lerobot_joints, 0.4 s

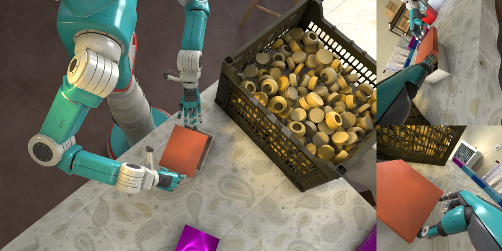R joints -41 30 38 120 69 -50 2, 214 -291 69, 12 40 -91, 97 -26 1, 40, tips 11 -4 82, 10 65 83, 4 29 49, -7 26 44, -14 26 39. L joints 66 18 -103 105 44 -37 18, 235 -91 49, 1 -7 -100, -12 99 -7, 20, tips 36 -68 49, 17 -94 65, -3 -102 66, -12 -96 64, -27 -82 55. Torso joints 341. Camera 265 -454 929, -3 33 -94, 100 8 0
{"right_j1.pos": -40.8, "right_j2.pos": 29.8, "right_j3.pos": 37.7, "right_j4.pos": 119.6, "right_j5.pos": 68.7, "right_j6.pos": -50.4, "right_j7.pos": 2.0, "right_grip.pos": 64, "right_thumb_x.pos": 11.2, "right_thumb_y.pos": -3.7, "right_thumb_z.pos": 82.1, "right_index_x.pos": 9.6, "right_index_y.pos": 64.6, "right_index_z.pos": 82.6, "right_middle_x.pos": 4.1, "right_middle_y.pos": 28.6, "right_middle_z.pos": 48.8, "right_ring_x.pos": -6.5, "right_ring_y.pos": 26.4, "right_ring_z.pos": 43.5, "right_little_x.pos": -13.8, "right_little_y.pos": 26.1, "right_little_z.pos": 39.3, "left_j1.pos": 65.6, "left_j2.pos": 17.9, "left_j3.pos": -103.5, "left_j4.pos": 104.7, "left_j5.pos": 44.0, "left_j6.pos": -37.4, "left_j7.pos": 17.7, "left_grip.pos": 31, "left_thumb_x.pos": 36.1, "left_thumb_y.pos": -68.4, "left_thumb_z.pos": 49.4, "left_index_x.pos": 17.2, "left_index_y.pos": -93.9, "left_index_z.pos": 65.2, "left_middle_x.pos": -2.6, "left_middle_y.pos": -102.4, "left_middle_z.pos": 65.8, "left_ring_x.pos": -11.5, "left_ring_y.pos": -95.6, "left_ring_z.pos": 64.1, "left_little_x.pos": -26.9, "left_little_y.pos": -82.1, "left_little_z.pos": 55.2, "t1.pos": 340.7}

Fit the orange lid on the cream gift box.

{"right_j1.pos": -33.9, "right_j2.pos": 28.5, "right_j3.pos": 31.0, "right_j4.pos": 122.8, "right_j5.pos": 55.1, "right_j6.pos": -51.9, "right_j7.pos": 15.0, "right_grip.pos": 59, "right_thumb_x.pos": 14.1, "right_thumb_y.pos": -3.7, "right_thumb_z.pos": 82.5, "right_index_x.pos": 15.6, "right_index_y.pos": 58.6, "right_index_z.pos": 84.0, "right_middle_x.pos": 4.1, "right_middle_y.pos": 28.6, "right_middle_z.pos": 48.9, "right_ring_x.pos": -6.6, "right_ring_y.pos": 26.6, "right_ring_z.pos": 42.9, "right_little_x.pos": -13.6, "right_little_y.pos": 26.1, "right_little_z.pos": 39.3, "left_j1.pos": 68.7, "left_j2.pos": 19.7, "left_j3.pos": -102.8, "left_j4.pos": 101.6, "left_j5.pos": 49.4, "left_j6.pos": -37.2, "left_j7.pos": 16.0, "left_grip.pos": 36, "left_thumb_x.pos": 36.2, "left_thumb_y.pos": -68.3, "left_thumb_z.pos": 49.4, "left_index_x.pos": 17.8, "left_index_y.pos": -94.1, "left_index_z.pos": 64.9, "left_middle_x.pos": -0.7, "left_middle_y.pos": -109.1, "left_middle_z.pos": 55.2, "left_ring_x.pos": -11.6, "left_ring_y.pos": -95.7, "left_ring_z.pos": 64.0, "left_little_x.pos": -26.1, "left_little_y.pos": -81.6, "left_little_z.pos": 55.2, "t1.pos": 340.7}
